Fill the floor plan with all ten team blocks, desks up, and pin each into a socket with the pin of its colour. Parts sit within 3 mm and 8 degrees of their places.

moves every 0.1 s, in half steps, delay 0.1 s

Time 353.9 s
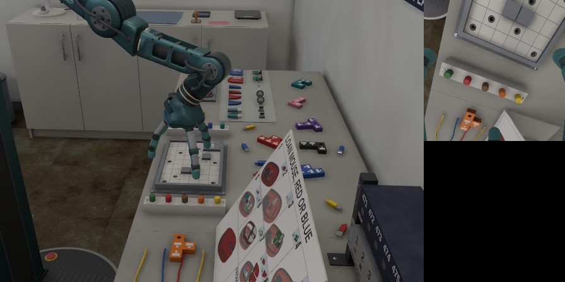C527 R485636495500600500599500484148t500416653i573542653m427542653e444553512

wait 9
R500500500500498500500
R504504494502490496500t500506500i495497500m505497500
R507506485503478492500t500512500i490494500m510494500
R510510473505458488500i490494500m510494500
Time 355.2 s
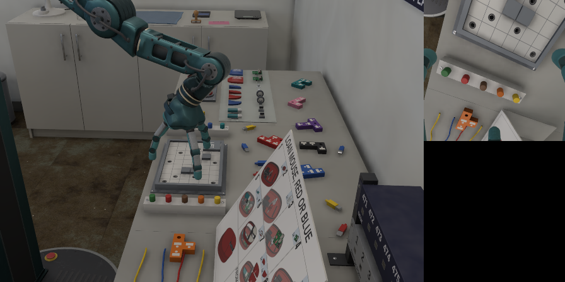C527 R485636494502600501599498489145t500419653i570540653m430540653e444554512

R513512465505438484500t500509500i491495500m509495500
R511510459507422485500t500506500i491495500m509495500
R509504455505414488500t500505500i491495500m509495500
R505500456503410488500t500505500i491495500m509495500
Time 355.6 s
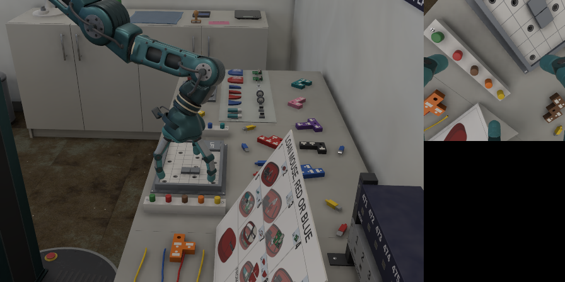C527 R488638486510599509592487537119t500431653i558533653m442533653e440557510

R501496458503408490500t500507500i491495500m509495500
R499492460501408492500t500508500i490495500m510495500
R497490462500408494500t500508500i490494500m510494500
R495490464496408494500t500508500i490494500m510494500
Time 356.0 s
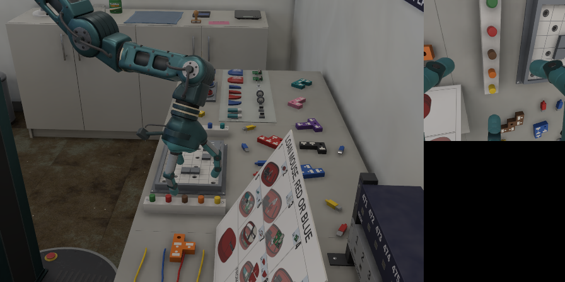C527 R488637477508598518546480587097t500439653i547527653m453527653e434564509

R493488462494408494500t500508500i490494500m510494500
R493488462490408495500t500508500i490494500m510494500
R493488462485410493500t500508500i490494500m510494500
R493488464481418493500t500511500i495497500m505497500
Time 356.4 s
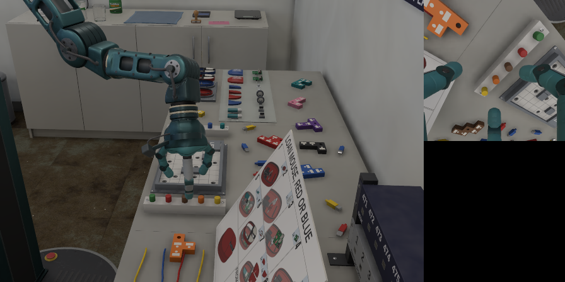C527 R487635469499599515478485597073t500449653i536521653m464521653e426570508

R493488466479432494500t500512500i496498500m504498500
R496492476484450495500t500512500
R497496484490468497500t500507498i489494497m511494497
R499498492494486498500t500502500i499500500m501500500
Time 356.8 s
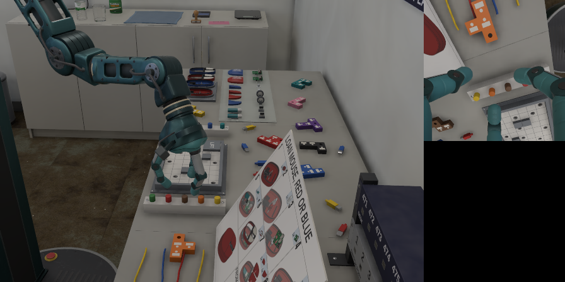C527 R486632462500600501437499578056t500462653i531518653m469518653e419575509

R500500498498496500500t500501500
hold
hold
B500500501
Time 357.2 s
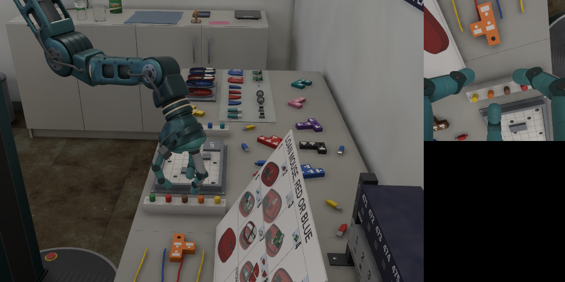C527 R486632461500600500434500575053t500464653i530517653m470517653e418576509

B502500508
B507500521
R502500502 B511500536
B515501549
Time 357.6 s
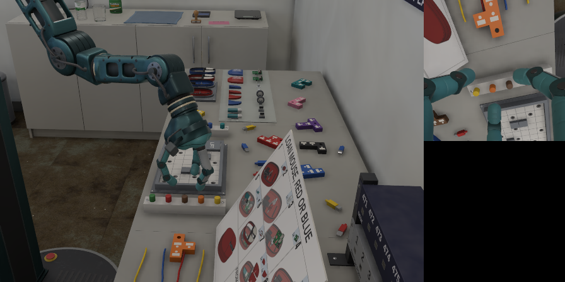C527 R490632466500600500431500572054t500464653i530517653m470517653e420576511

R504502504 B518501559
B521501566
B522501570
R500500502 B522501572
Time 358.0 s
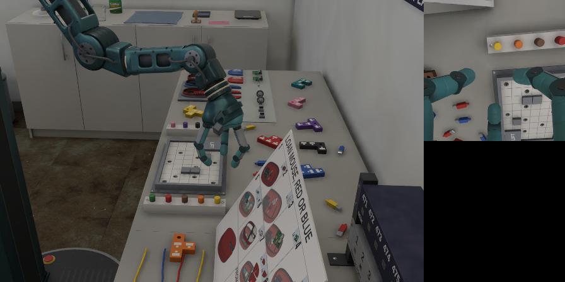C527 R510632492500600500419500559054t500464653i530517653m470517653e431576521

B522501570
B521501565
B518501557
B514501546
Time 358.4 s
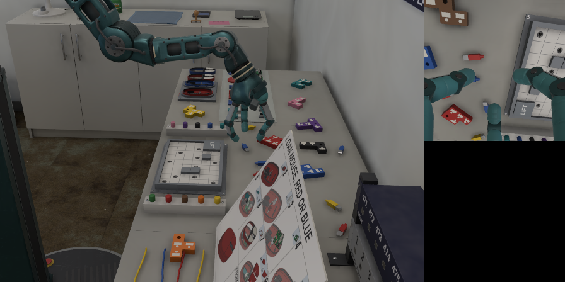C527 R525632524500600500409500541054t500464653i530517653m470517653e443576537

B510501533
R497498497 B505500517
R498498495 B504500505
R498498495 B511500499
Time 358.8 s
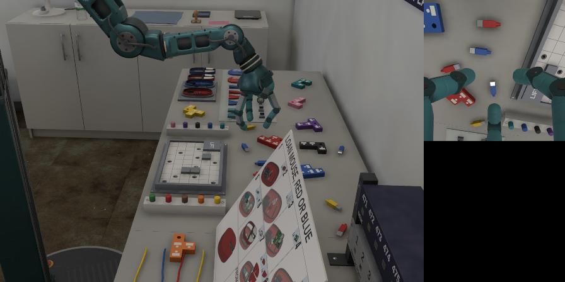C527 R530632538500600500406500533054t500464653i530517653m470517653e447576545

B525500499
B538500500
B549500502
B556500502
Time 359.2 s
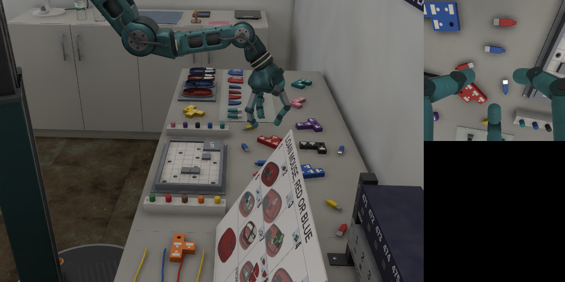C527 R540632541500600500406500533054t500464653i530517653m470517653e456576548

B560501502
B561501502
B559500501
B553500500
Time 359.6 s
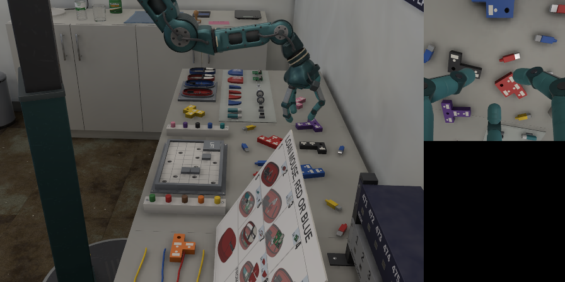C527 R566632552500600500405500532054t500464653i530517653m470517653e480576558

B544500501
B533500502
B520500501
hold
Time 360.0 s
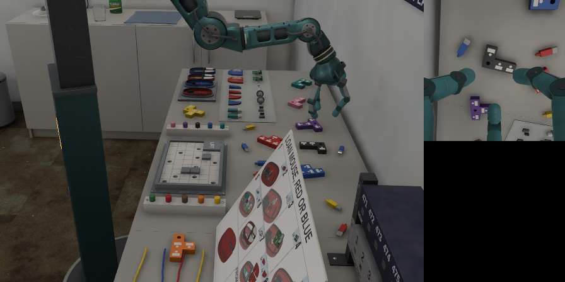C527 R583633559499600500405499532054t500464653i530517653m470517653e499576565

hold
hold
hold
hold
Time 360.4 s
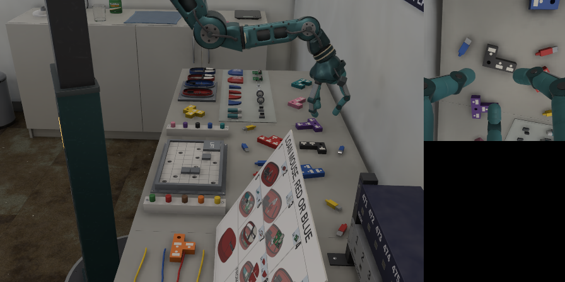C527 R582632558500600500405500532054t500464653i530517653m470517653e500576566

hold
hold
hold
hold
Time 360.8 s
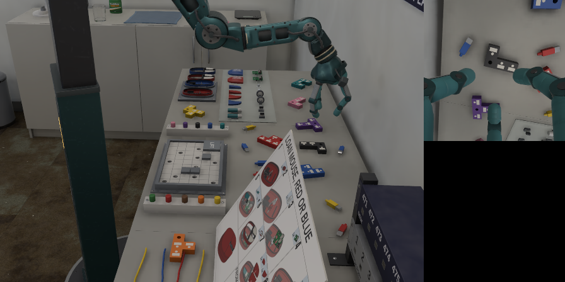C527 R583632559500600500405500532054t500464653i530517653m470517653e500576566

hold
R502502501
R502514501e500514500
R500530500e500530500
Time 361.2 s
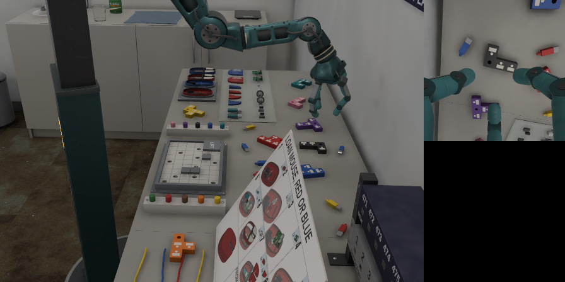C527 R583633559500600500405500532054t500464653i530517653m470517653e500576566

R498544499e500540500
R500548500e500540500
R500546500e500540500
R500536500e500540500
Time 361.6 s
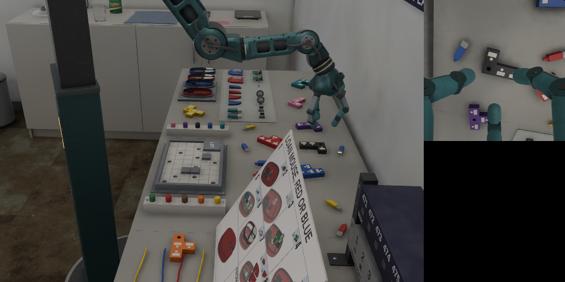C527 R583642559500600500405500532054t500464653i530517653m470517653e500583566

R500522500e500534500
hold
hold
hold
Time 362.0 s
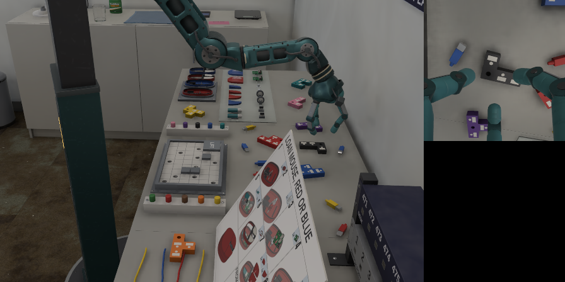C527 R583646559500600500405500532054t500464653i530517653m470517653e500590566

hold
hold
R504506502t500497500i503502500m497502500
R505512503
R507520503
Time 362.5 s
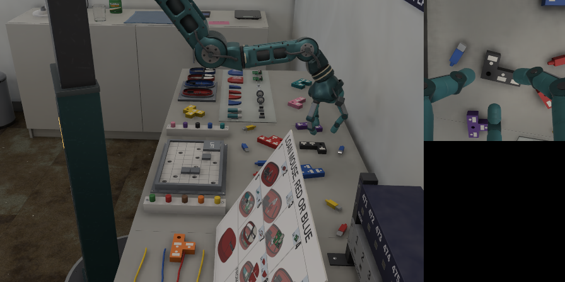C527 R583647559500600500405500532055t500464653i531518653m469518653e500590566

R507526503
R505528503
R502528501
R500520500
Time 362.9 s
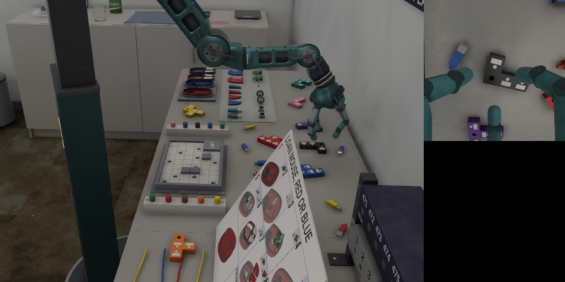C527 R584652559500600500405500532060t500462653i533519653m467519653e502588566

R500512500
hold
hold
hold
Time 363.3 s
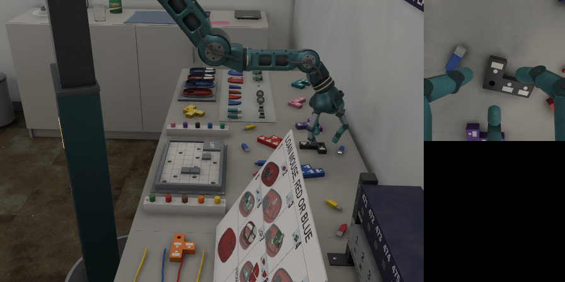C527 R585655559500600500405500532060t500462653i533519653m467519653e503588566

R497512505t500506500i494497500m506497500
R498522508t500511500i490494500m510494500
R498526508t500512500i489494500m511494500
R500524504t500512500i489493500m511493500
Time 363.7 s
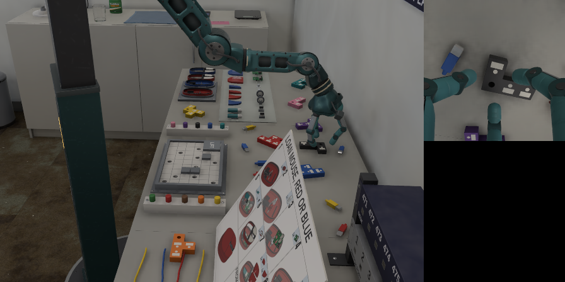C527 R584658561500600500405500532046t500469653i527516653m473516653e503588566

R499520502t500503499i496498498m504498498
R500510500t500506498i492495497m508495497
Rt500501500i499499500m501499500
Rt500504499i495497499m505497499
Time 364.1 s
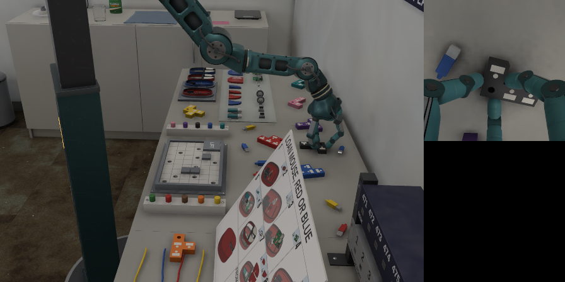C527 R584661561500600500405500532030t500476652i520512652m480512652e504587567

Rt500507498i491495497m509495497
Rt500506498
hold
R498502499
hold
R500496500t500506498i491495496
R500486500i490494496m510495496
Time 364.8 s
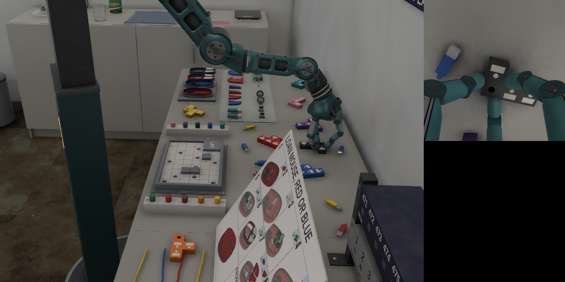C527 R584661561500600500405500532028t500477652i520511652m481511652e504587567

R502472501t500505498i492495496m508496496
R500460500
R497452496
R492450489500504500500m508496497
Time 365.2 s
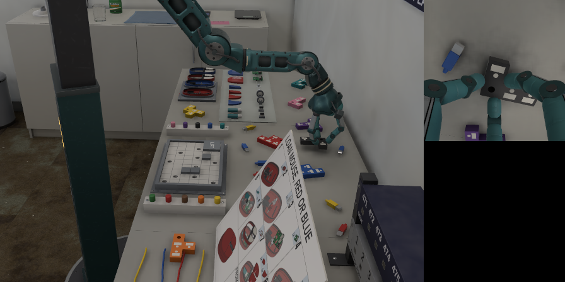C527 R584656561500600500405500532028t500477652i520511652m481511652e502588567

R478460476502514501500
R460476459502524501500
R440488440502534501500
R424498428502542501500t500506498i490495496m510495496
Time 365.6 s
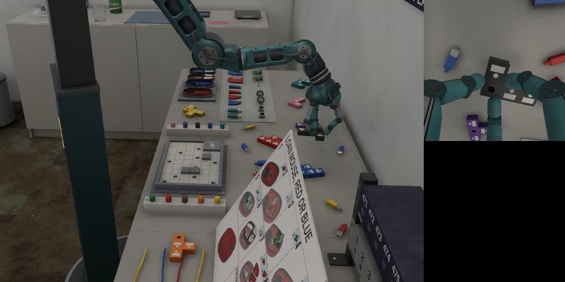C527 R579647556500600501409500541028t500477652i520511652m481511652e497592565

R412502424502546501500t500507497i489494495m511494495
R409500425500548500500t500508497i488494495m511494495
R406500428500550500500m511494495
R404500432499550502500m511494495
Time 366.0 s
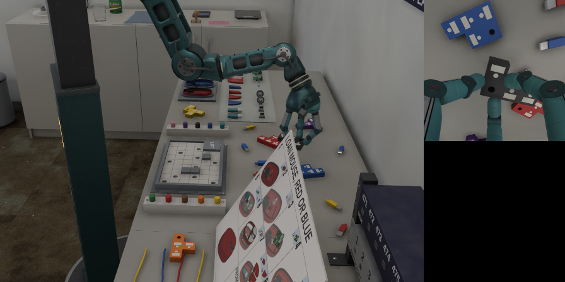C527 R561647540501600502428499569028t500478652i519511652m481511652e483598562

R402500435499550502500m511494495
R400500436499550502500
R399500438501552503500
R397500442501554503500
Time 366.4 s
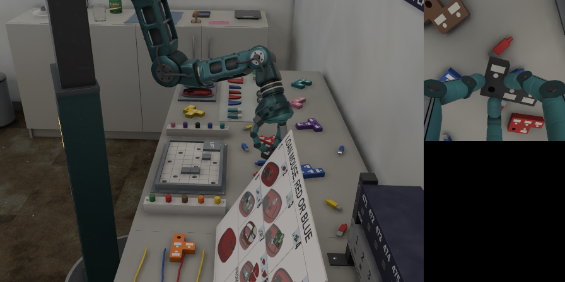C527 R540647525502600502459499591028t500478652i519511652m481511652e470602561

R395500445499556502500
R396498448499556502500
R404500456499554502500
R414504463497548501500
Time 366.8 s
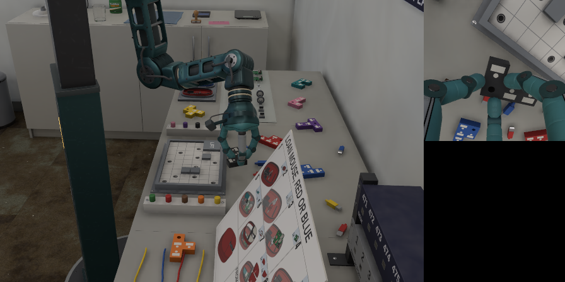C527 R517647513503600502500498600028t500478652i519511652m481511652e460604562

R435514473497536501500
R457522484499524502500
R479526492499512502500t500506498i490495496m510496496
R495528497t500504498i491496496m508497496
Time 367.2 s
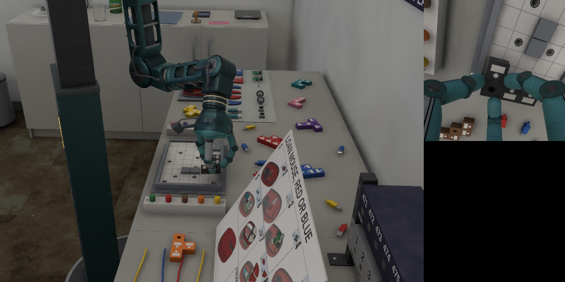C527 R502649507503600500528499596028t500478652i519511652m481511652e455604564

R500522500499500502500i491496496m508497496
R502514501i491496496m508497496
Rm508497497
R500502500m508497497
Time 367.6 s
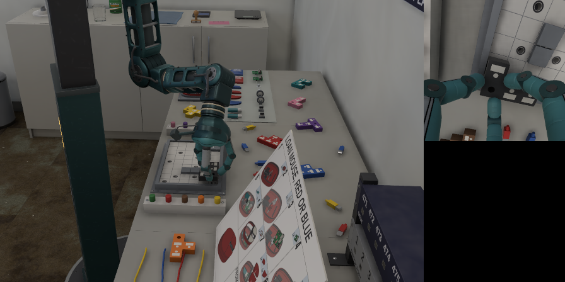C527 R501654506502600500530500596028t500477652i519511652m481511652e455604565

Ri491496496m508497497
Rt500505499m509497497
Rm509497497
R500502500502498501500i491496497m509497497
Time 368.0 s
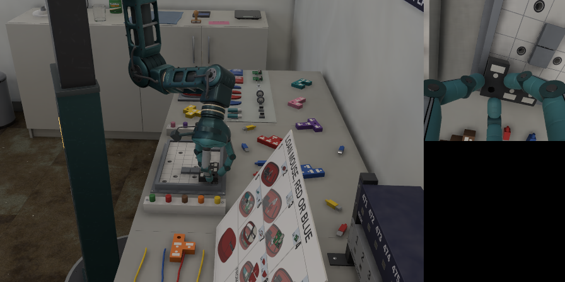C527 R501654506502600500529500596028t500477652i519511652m481511652e455604565

R501504503505498504500i491496496m509497496
R502508501i491496496m509497496
R501510498i491496496m509497497
R501508498i491496496m508497497
